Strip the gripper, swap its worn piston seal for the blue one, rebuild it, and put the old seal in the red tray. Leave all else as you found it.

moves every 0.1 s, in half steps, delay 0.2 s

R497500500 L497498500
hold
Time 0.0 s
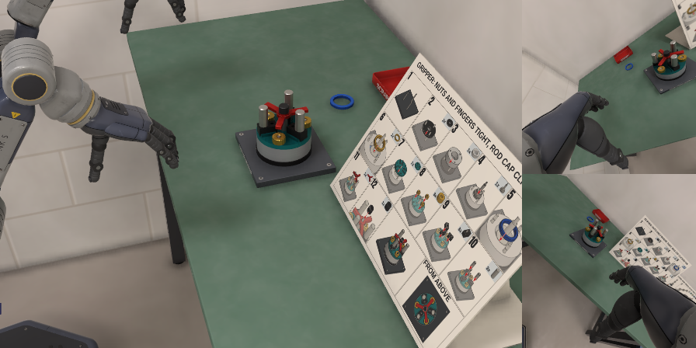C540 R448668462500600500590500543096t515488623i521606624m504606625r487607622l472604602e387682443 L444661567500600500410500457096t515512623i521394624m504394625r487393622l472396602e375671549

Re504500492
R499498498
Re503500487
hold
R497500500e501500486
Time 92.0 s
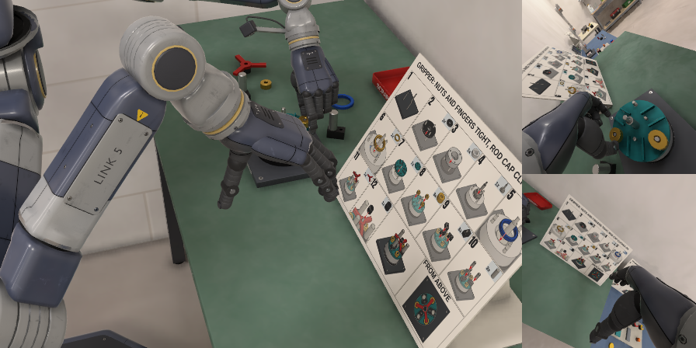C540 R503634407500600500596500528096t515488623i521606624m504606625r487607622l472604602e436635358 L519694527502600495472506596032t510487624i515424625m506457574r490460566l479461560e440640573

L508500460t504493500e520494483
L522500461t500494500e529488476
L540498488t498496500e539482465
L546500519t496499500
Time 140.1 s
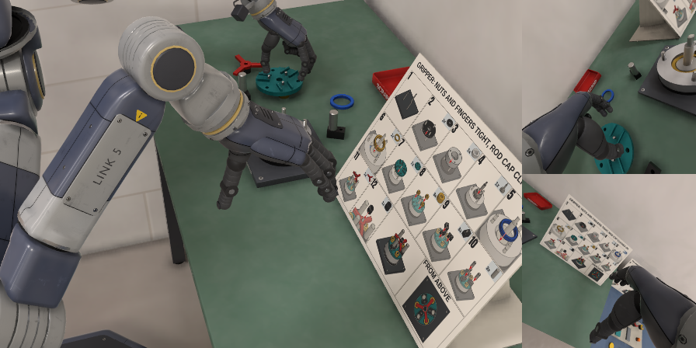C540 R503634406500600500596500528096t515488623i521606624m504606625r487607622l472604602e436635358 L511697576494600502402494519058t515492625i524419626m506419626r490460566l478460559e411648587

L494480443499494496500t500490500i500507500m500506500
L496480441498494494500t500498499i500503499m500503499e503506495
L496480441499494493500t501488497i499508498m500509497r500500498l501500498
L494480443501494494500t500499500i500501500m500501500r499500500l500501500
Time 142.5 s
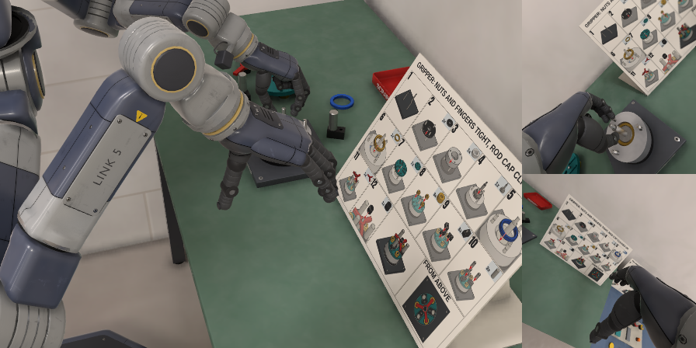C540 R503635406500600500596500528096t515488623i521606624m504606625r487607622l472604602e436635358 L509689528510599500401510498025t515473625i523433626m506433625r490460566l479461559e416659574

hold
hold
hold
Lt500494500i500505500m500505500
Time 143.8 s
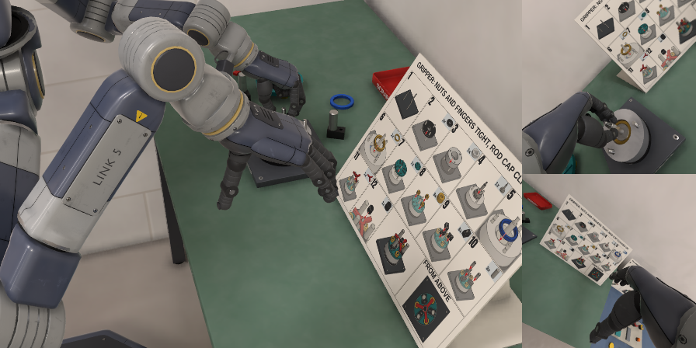C540 R503635406500600500596500528096t515488623i521606624m504606625r487607622l472604602e436635358 L509692528511599500401511498008t515466625i524444626m506442626r490460566l479461559e414661573

Lt501483495i499506498m499507497l501500497
Lm499508497r500500497
Lm499509496r500500497l501499498
Lt501486495l500500498
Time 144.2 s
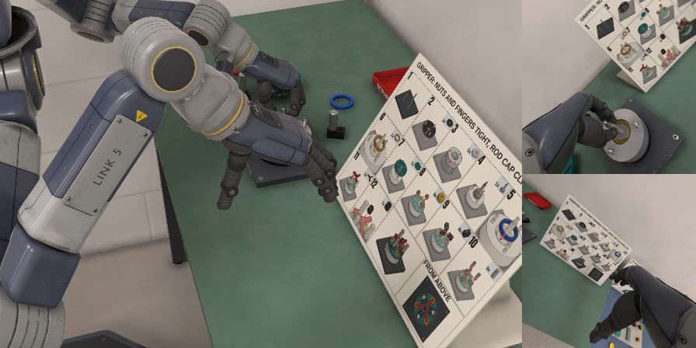C540 R503635406500600500596500528096t515488623i521606624m504606625r487607622l472604602e436635358 L509693528511599500401511498005t515464624i524445625m506442626r490460563l479461557e414661573

Lr500500497l500500498
Lr500500497l500500498
hold
L498490501r500499497l500499498
L498476501
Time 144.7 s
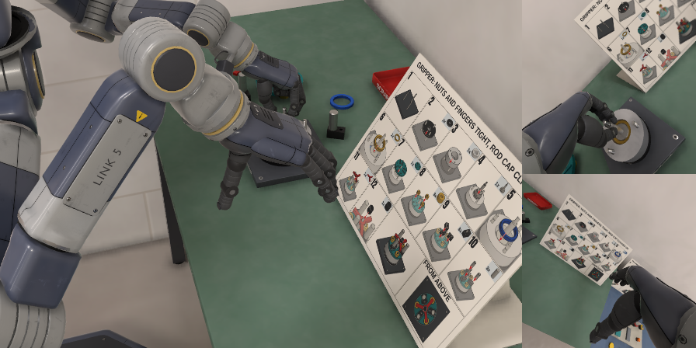C540 R503635406500600500596500528096t515488623i521606624m504606625r487607622l472604602e436635358 L509693528511599500401511498005t515463624i524445625m506442626r490460559l479460554e414661573

L497462500e517482512
L497452500r500499499l500499499
L493446511500504500500
L486444527500510500500
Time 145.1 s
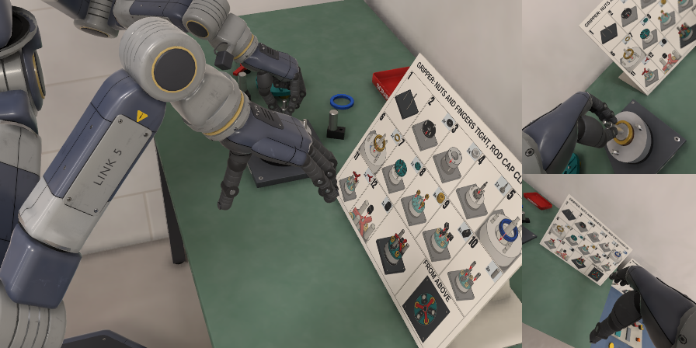C540 R503635406500600500596500528096t515488623i521606624m504606625r487607622l472604602e436635358 L509688528511599500401511498005t516463624i524445625m506442626r490459557l478459552e416659575

L475456552500518500500r499499499l500500499
L465478578500526500500e436480545
L460504590500530500500e418486539
L462532589500530500500e417496525
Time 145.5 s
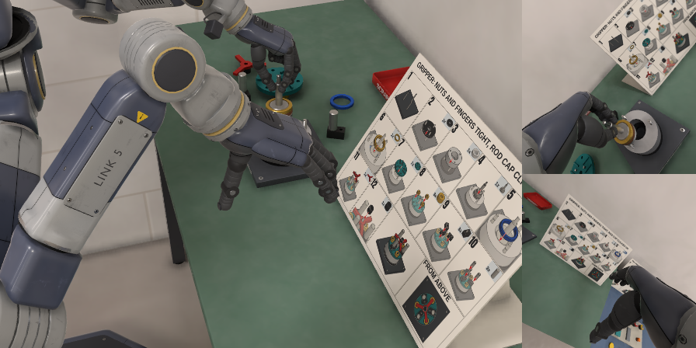C540 R503635406500600500596500528096t515488623i521606624m504606625r487607622l472604602e436635358 L505677535510599499401510508005t516463624i524445625m506442626r490458556l478458551e414655580

L465552580500528500500e426502511
L467558576500526500500e436504504
L469558567500522500500e452504498
L477554550500518500500e471506496
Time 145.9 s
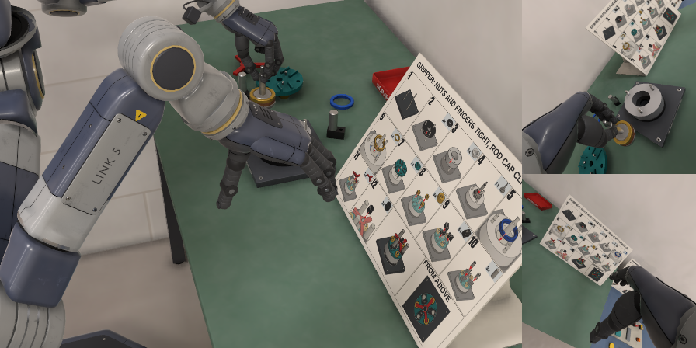C540 R503634406500600500596500528096t515488623i521606624m504606625r487607622l472604602e436635358 L497685554510599497405510530005t516463624i524445625m506442626r490458556l478458551e396653586

L486542530500512500500e485508494
L493528514e495508494
L497516503e499506496
L499510498e500504497
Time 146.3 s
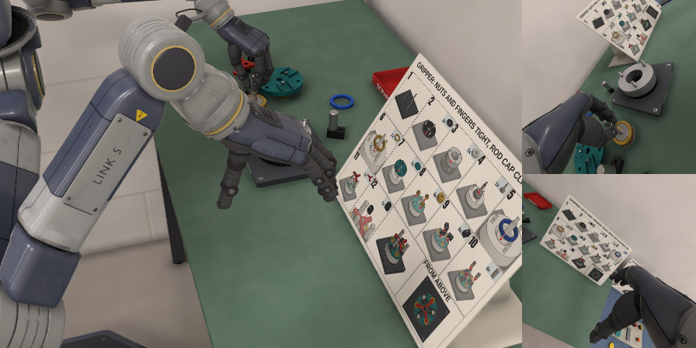C540 R503634406500600500596500528096t515488623i521606624m504606625r487607622l472604602e436635358 L493696564510599496409510540005t516463624i524445625m506442626r490458556l478458551e389655585

L499506498t500493498i499503499m500505498e502502499
Lt499500500i500501500m500501500
Lt500502500i500498500m500498500
Lt500502500i500497500m500497500
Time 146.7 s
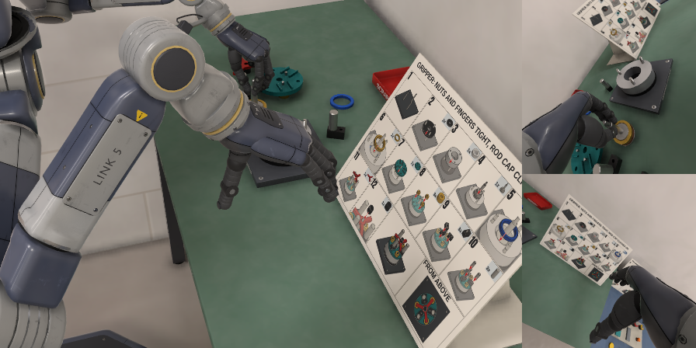C540 R503634406500600500596500528096t515488623i521606624m504606625r487607622l472604602e436635358 L493699564510599496409510540005t516464624i524445625m506442626r490458556l478458551e388656584

L497500500t500503500i500496500m500496500
Lt500508500i500490500m500492500r500501502l500501501
Lt500515500i500483500m500486499r501503503l501503503
Lt500521500i500477500m500480499r500501506l501502505
Lt500518500i500481500m500483500r500501504
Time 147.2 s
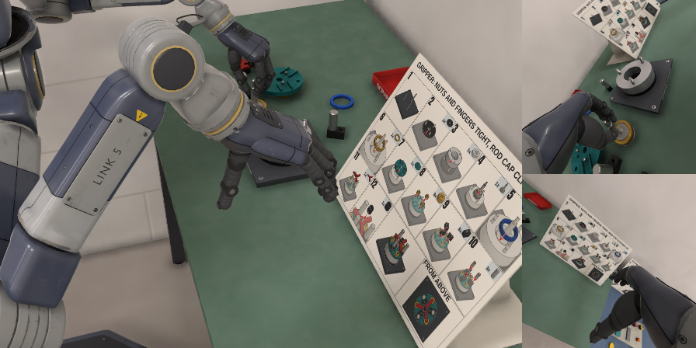C540 R503634406500600500596500528096t515488623i521606624m504606625r487607622l472604602e436635358 L493699563509599496409510540014t515468625i524440626m506437626r490458556l478459551e389656584

Lm500489500r500500503
Lr500500502l500499503
Lr500500502
Lr500500502
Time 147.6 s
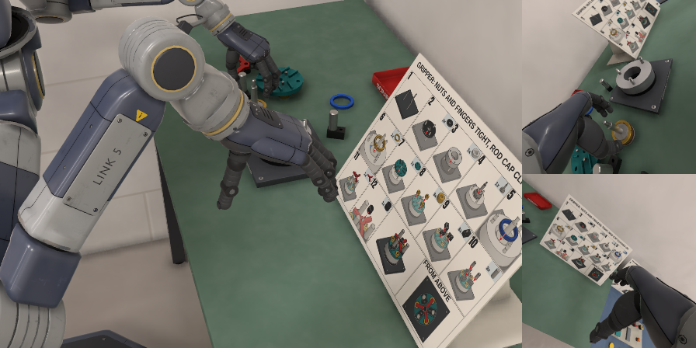C540 R503634406500600500596500528096t515488623i521606624m504606625r487607622l472604602e436635358 L493699563509599496409510540057t515489625i524417626m506417626r490460562l478461556e389656584

Lr500500502l500500502
Lr500500502
Lr500500502
Ll501501501
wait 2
L502512499502500506500
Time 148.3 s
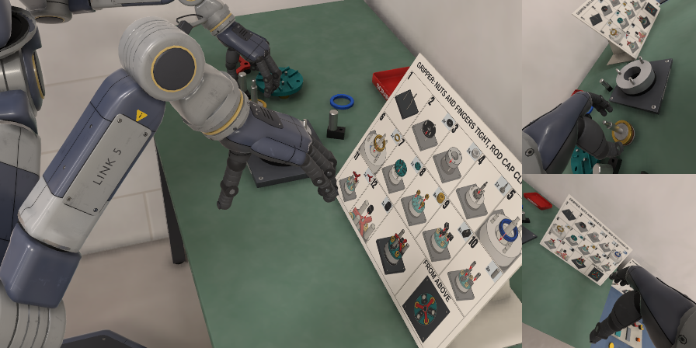C540 R503634406500600500596500528096t515488623i521606624m504606625r487607622l472604602e436635358 L493699563509599496409510540060t515491625i524416626m506416625r490460566l479461560e389656584

L504526499506500513500
L504536499506500511500
L503538500504500505500
L500534500
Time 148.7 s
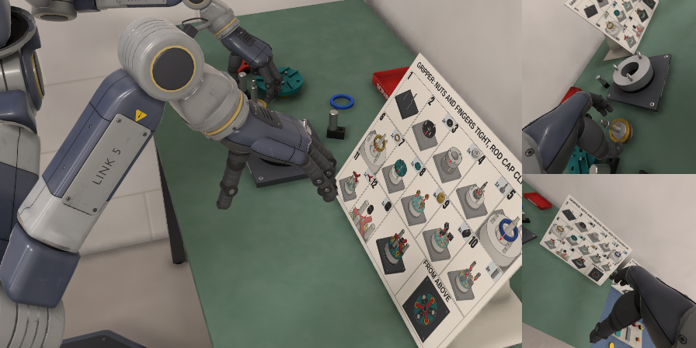C540 R503634406500600500596500528096t515488623i521606624m504606625r487607622l472604602e436635358 L494703563503600498409504540060t515491625i524416626m506416625r490460566l479461560e392655584

L497526500
L497520500500500500500
L498514501
hold
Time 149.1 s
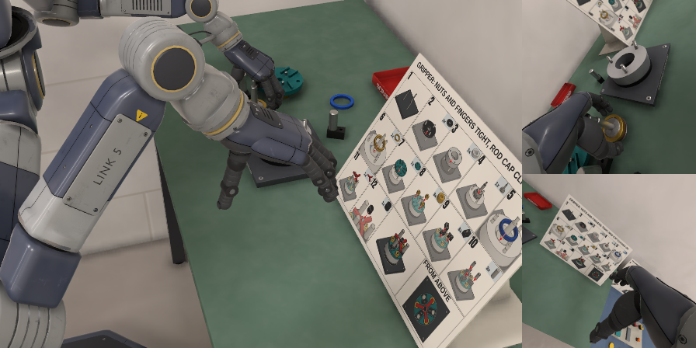C540 R503634406500600500596500528096t515488623i521606624m504606625r487607622l472604602e436635358 L494710563502600499409502540060t515491625i524416626m506416625r490460566l479461560e393657583

hold
L497500500t500497500i500504500m500504500
Lt500496500i500505500m500505500
Lm500505500
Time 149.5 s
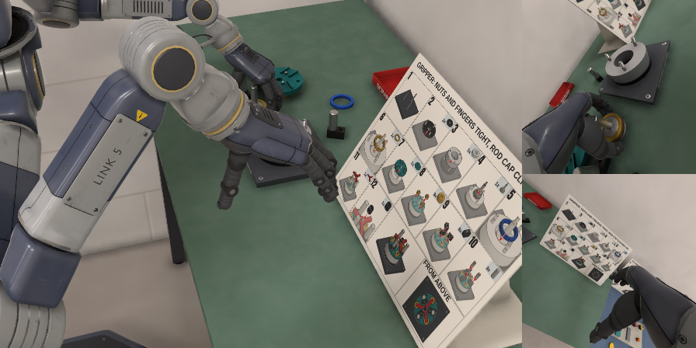C540 R503635406500600500596500528096t515488623i521606624m504606625r487607622l472604602e436635358 L494711564502600499409502541060t515491625i524416626m506416625r490460566l479461560e393658582

Lt500496500i500505500m500505500
Lt500496500i500505500m500505500
Lt500501500i500505500m500505500
Lt500499500i499501500m500501500
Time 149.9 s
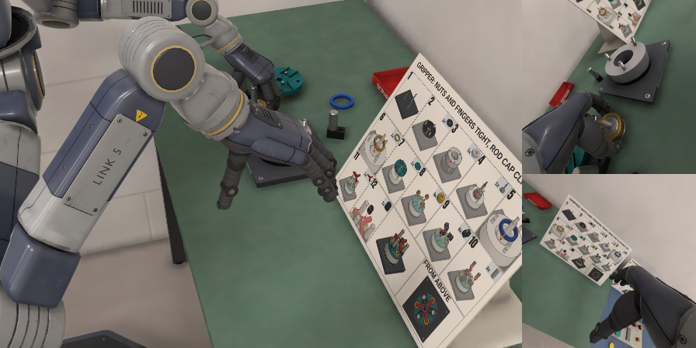C540 R503634406500600500596500528096t515488623i521606624m504606625r487607622l472604602e436635358 L494711564502600499409502540050t516487625i524422626m506422626r490460566l479461560e393658582

Lt500494499i499502499m500502499r500499499l500500498
L497498500t500489499i499502500m500502499r500500497
Lm500503499l501500497
Li500505500m500505499r500500497
Li500506499m500506499r500500497l501499497
Lr500500497
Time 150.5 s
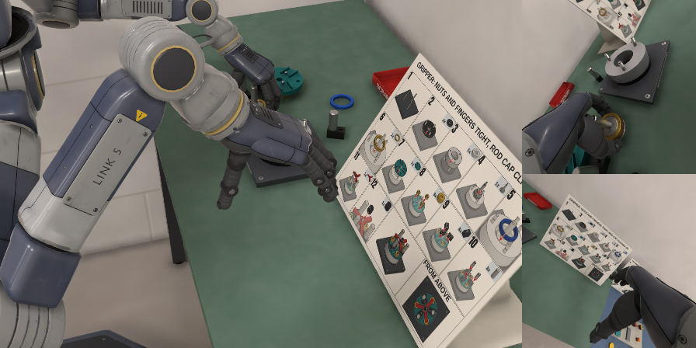C540 R503634406500600500596500528096t515488623i521606624m504606625r487607622l472604602e436635358 L494711563502600499409502540048t515485624i524423626m506423625r490460564l479461558e393658582

Lt501491499r500500497l500500498
L498488501r500500497l500500498
L497476500e505486512
L497466500r500499497l500499498
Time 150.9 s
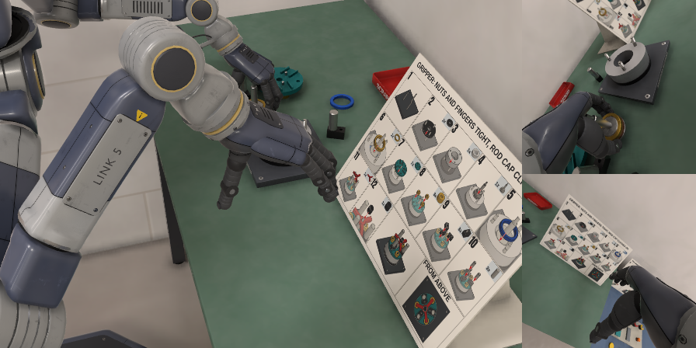C540 R503634406500600500596500528096t515488623i521606624m504606625r487607622l472604602e436635358 L494711563502600499409502540047t515486625i524424625m506424625r490460561l479460555e393658582

L498466501
L500476500
L499488498r499499499l500499499
L499494498
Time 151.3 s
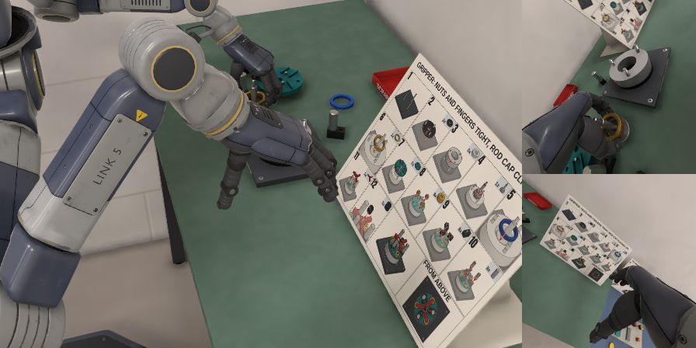C540 R503634406500600500596500528096t515488623i521606624m504606625r487607622l472604602e436635358 L494705564502600500409502540047t515486625i524424625m506424625r491459557l479460553e393655584

hold
Lr500498499l500499499
hold
hold
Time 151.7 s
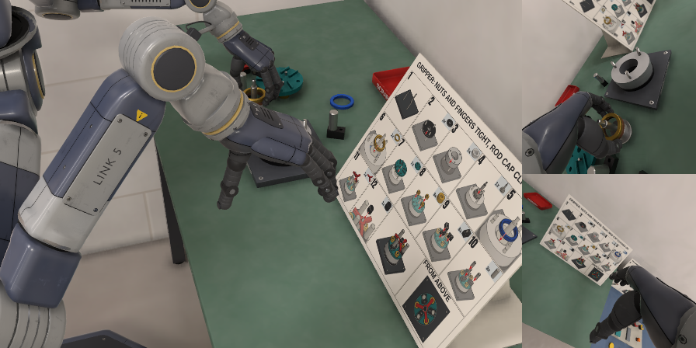C540 R503634406500600500596500528096t515488623i521606624m504606625r487607622l472604602e436635358 L494704563502600499409502540047t515486625i524424625m506424625r490458556l478458551e393655585

L497484500
L497468500
L498456501
L498450501
L497450500
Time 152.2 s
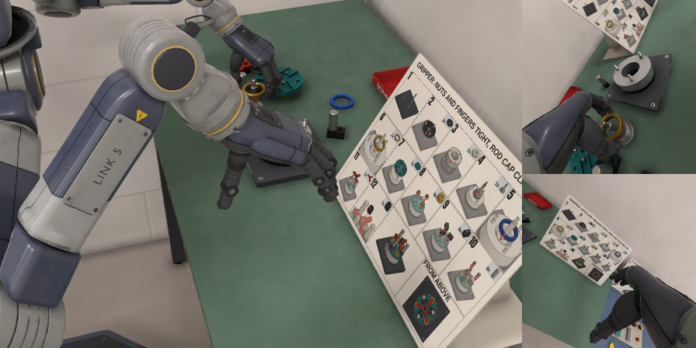C540 R503634406500600500596500528096t515488623i521606624m504606625r487607622l472604602e436635358 L494699563502600499409502540047t515486625i524424625m506424625r490457556l478458551e393654586

L500454500500498500500e508476516
L514464501498492501500
L530476501498484501500
L542494504500476500500
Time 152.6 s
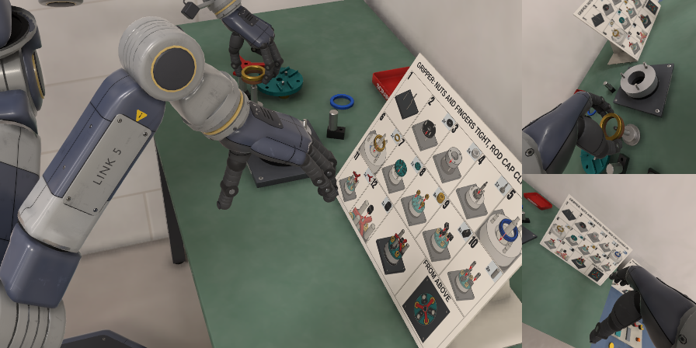C540 R503634406500600500596500528096t515488623i521606624m504606625r487607622l472604602e436635358 L495689564502600500408502539047t515486625i524424625m506424625r490457556l478458551e394650589

L551508505502472499500
L552534504500472500500
L549556506500472500500
L546568506500474497500e534520475
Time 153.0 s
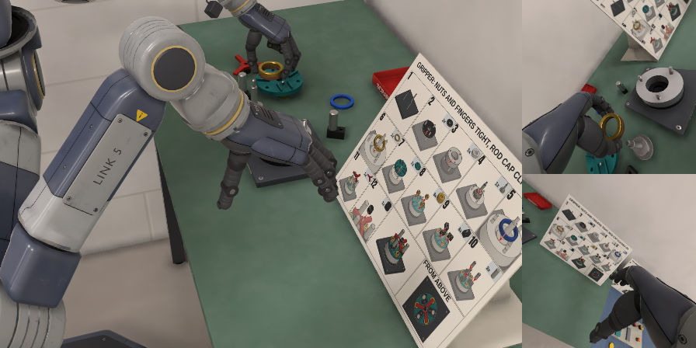C540 R503634406500600500596500528096t515488623i521606624m504606625r487607622l472604602e436635358 L505689565501600499402502522047t515486625i524424625m506424625r490457556l478458551e402648589

L539570504500478497500e531520475
L528564503502484499500e525520477
L517554502502488499500e518518480
L508536501
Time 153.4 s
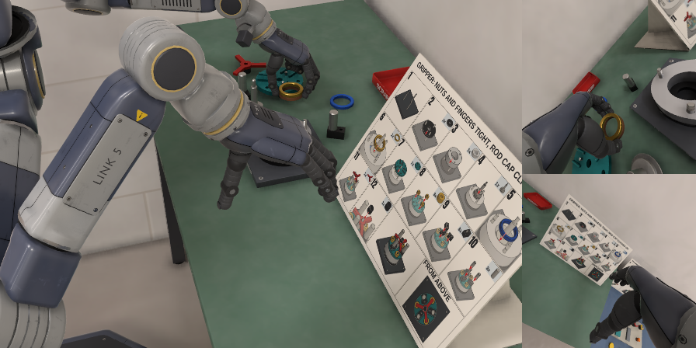C540 R503635406500600500596500528096t515488623i521606624m504606625r487607622l472604602e436635358 L515704566501600499400501504047t515486625i524424625m506424625r490457556l478458551e410652584

L500522500
L497512500
L496510501t500493499i500503499m500503499
Lt500498500i500501500m500501500
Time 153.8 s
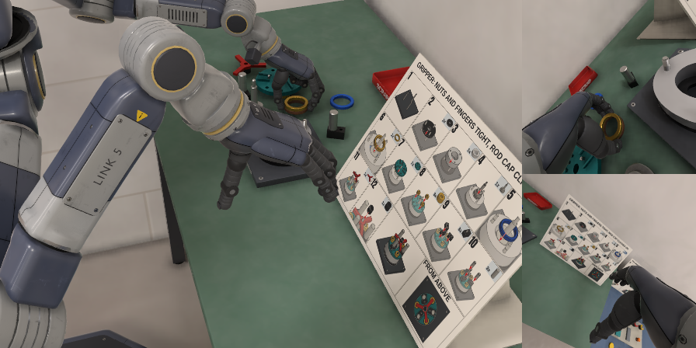C540 R503634406500600500596500528096t515488623i521606624m504606625r487607622l472604602e436635358 L517711566502600500400502500047t515486625i524424625m506424625r490457556l478458551e412655581

Lt500501500i500499500m500499500
Lt500502500i500498500m500498500
Lt500503500i500497500m500497500
Lt500505500i500496500m500496500
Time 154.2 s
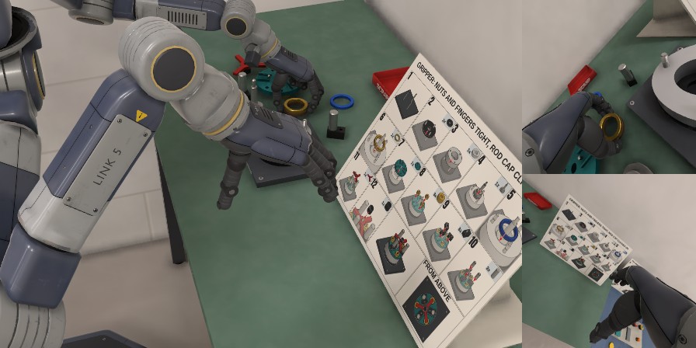C540 R503634406500600500596500528096t515488623i521606624m504606625r487607622l472604602e436635358 L516712566502600500400502500049t515487624i524423625m506423626r490457556l478458551e412655580

Lt500506500i500494500m500494500r500502504l501502502
Lr500501503l500501503
Lt500501500r500502507l500501504
Lt500499500r500500504l500501503
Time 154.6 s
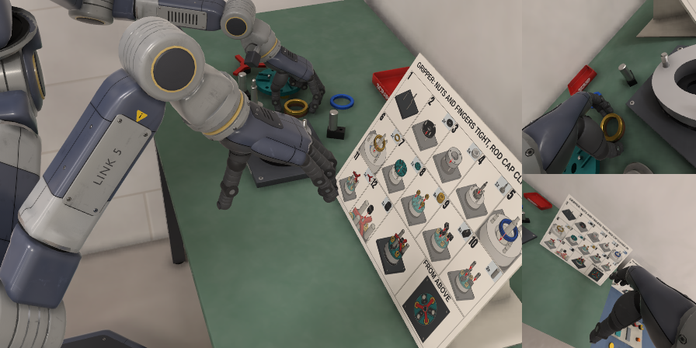C540 R503635406500600500596500528096t515488623i521606624m504606625r487607622l472604602e436635358 L516712566502600500400502500058t515491624i524419625m506419626r490457556l478458551e412655580

Lt500498500r500501503l501503504
Lt500498500r500500502l501502503
Lr500500502l501500504
Lr500500502l500500502
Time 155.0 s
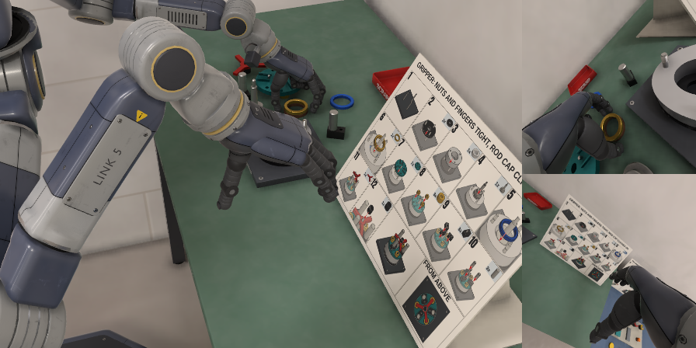C540 R503634406500600500596500528096t515488623i521606624m504606625r487607622l472604602e436635358 L516712566502600500400502500061t515492624i524416625m506416625r490459562l478460556e412655580

Lr500500502
L498498501l500500501
L498490501r500501501
L498478501
L497472500
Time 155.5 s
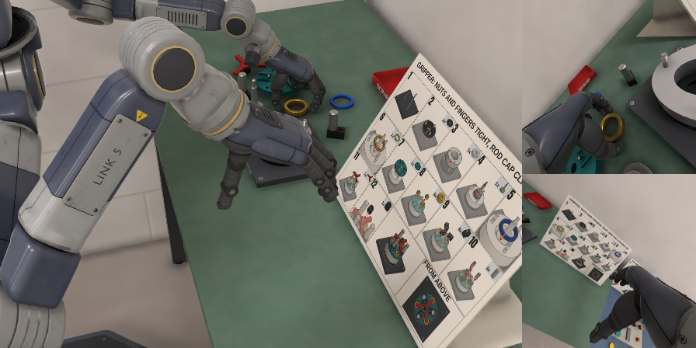C540 R503634406500600500596500528096t515488623i521606624m504606625r487607622l472604602e436635358 L516712566502600500400502500060t515491624i524416625m506416625r490459565l478461559e412655580

L503472500t500501500i499499500m500499500
L529476510500502500500
L559482519500506500500
L583496525500508500500i500499500
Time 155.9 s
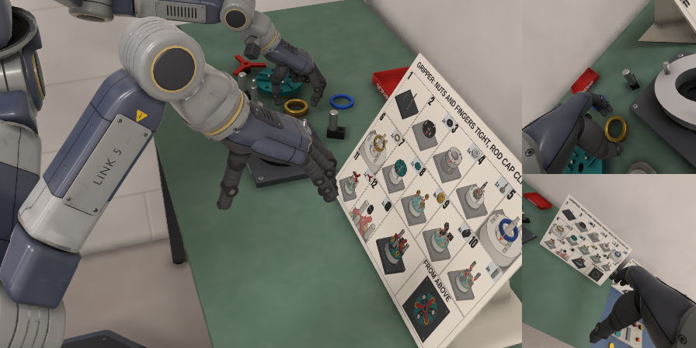C540 R503634406500600500596500528096t515488623i521606624m504606625r487607622l472604602e436635358 L517707566502600500400502500060t515491624i524416625m506416625r490460566l479461560e413654581

L590508527500508500500
L577512525500506500500
L556508518502504499500
L530504511
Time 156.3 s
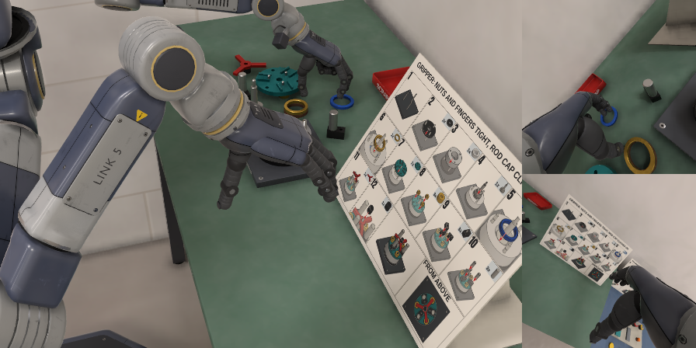C540 R503634406500600500596500528096t515488623i521606624m504606625r487607622l472604602e436635358 L531706570501600500400501505062t515492624i523415625m506415625r490460566l479461560e429647578

L509502505500502497500
hold
L498500501
L498500501
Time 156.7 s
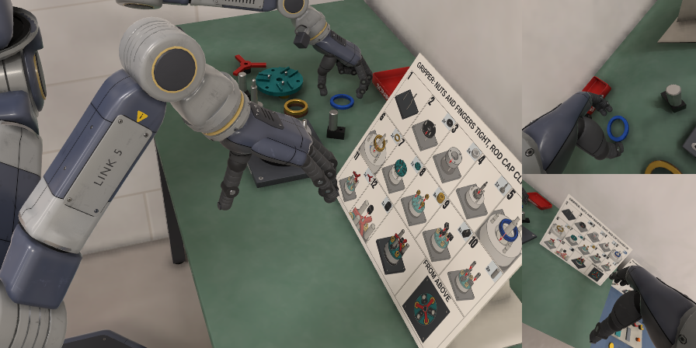C540 R503635406500600500596500528096t515488623i521606624m504606625r487607622l472604602e436635358 L542708573501600500400501508062t515492624i523415625m506415625r490460566l479461560e439643572

hold
hold
hold
L499510498
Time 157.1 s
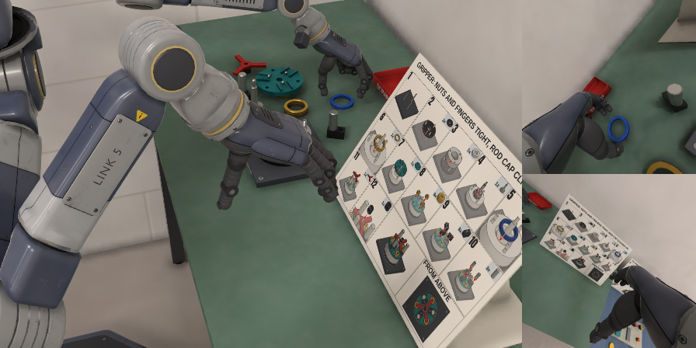C540 R503635406500600500596500528096t515488623i521606624m504606625r487607622l472604602e436635358 L542708574502600500400502508062t515492624i523415625m506415625r490460566l479461560e439643572

L500520497
L499522496
L499516498
L497508500
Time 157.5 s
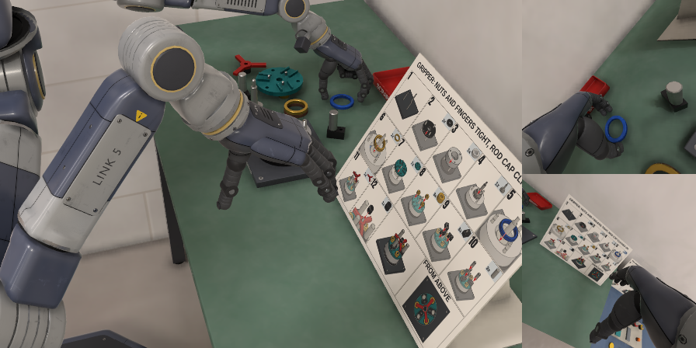C540 R503634406500600500596500528096t515488623i521606624m504606625r487607622l472604602e436635358 L542710573502600500400502508062t515492624i523415625m506415625r490460566l479461560e440644570

hold
Lt500496500i500504500m500504500
Lt500495500i500505500m500505500
Lt500495500i500505500m500505500
Lt500495500i500505500m500505500
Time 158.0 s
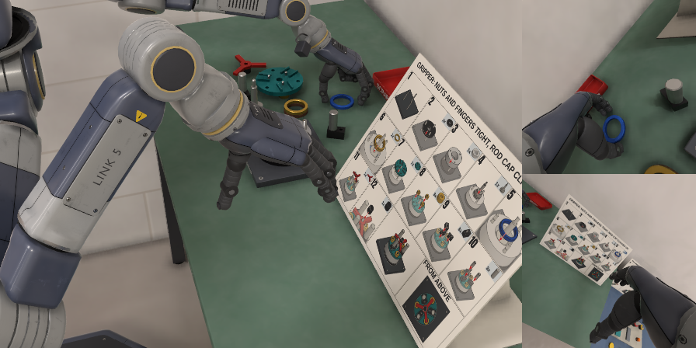C540 R503634406500600500596500528096t515488623i521606624m504606625r487607622l472604602e436635358 L543712573502600500400502508062t515492624i523415625m506415625r490460566l479461560e440644569

Lt500495500i500505500m500505500
Lt500495500i500505500m500505500
Lt500495500i500505500m500505500
Lt500495500i500505500m500505500
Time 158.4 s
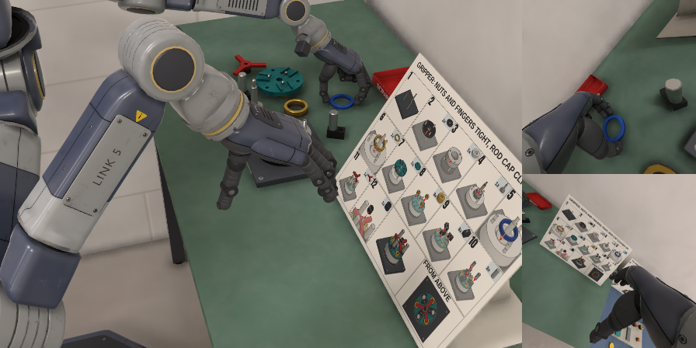C540 R503635406500600500596500528096t515488623i521606624m504606625r487607622l472604602e436635358 L543712573502600500400502508052t515489624i523422625m506422625r490460566l479461560e441644569

Lt500499500i501500500m500501500
Lt500496500i500501500m500501499r500499499l500500499
Lr500499498l500500498
Lt500494500m500502500r500500497l501500497
Lm500502500r500500497
Ll500499498
